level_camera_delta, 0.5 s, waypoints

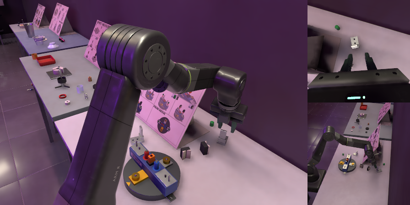R 266 500 664, 18 94 28, 83 1 -55, 36. Base. Camera 613, 0 51 86, 100 0 0

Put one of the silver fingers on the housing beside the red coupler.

R501519525503490498500 B500500500
